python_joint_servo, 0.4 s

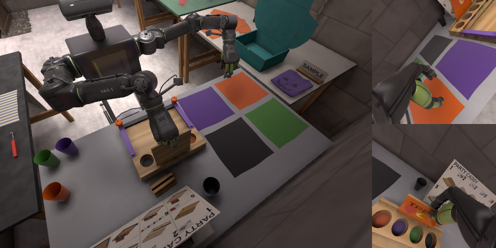R joints 109 2 -88 59 71 -81 62, 620 38 196, 4 3 -100, 100 -6 4, 1, tips 15 38 125, 21 53 126, 6 54 125, -10 43 56, -22 42 51. L joints 81 97 -58 98 106 -77 -18, 385 497 144, 0 0 -100, -93 36 0, 56, tips 15 -11 125, 24 -82 125, 6 -82 125, -10 -41 66, -21 -39 60. Torso joints 238. Base. Camera 882 -80 725, -46 31 -83, 54 84 1
right.servo_j([1.898, 0.039, -1.529, 1.028, 1.236, -1.422, 1.077])
right.gripper.move(0.001)
right.move_thumb(0.015, 0.038, 0.125)
right.move_index(0.021, 0.053, 0.126)
right.move_middle(0.006, 0.054, 0.125)
right.move_ring(-0.010, 0.043, 0.056)
right.move_little(-0.022, 0.042, 0.051)
left.servo_j([1.408, 1.693, -1.021, 1.709, 1.849, -1.339, -0.315])
left.gripper.move(0.056)
left.move_thumb(0.015, -0.011, 0.125)
left.move_index(0.024, -0.082, 0.125)
left.move_middle(0.006, -0.082, 0.125)
left.move_ring(-0.010, -0.041, 0.066)
left.move_little(-0.021, -0.039, 0.060)
torso.move(0.238)
base.move(0.000, 0.000, 0.000)

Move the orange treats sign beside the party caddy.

right.servo_j([1.894, 0.032, -1.528, 1.011, 1.234, -1.416, 1.067])
right.gripper.move(0.000)
right.move_thumb(0.019, 0.060, 0.116)
right.move_index(0.020, 0.038, 0.120)
right.move_middle(0.005, 0.045, 0.121)
right.move_ring(-0.010, 0.042, 0.056)
right.move_little(-0.021, 0.041, 0.051)
left.move_middle(0.006, -0.083, 0.125)
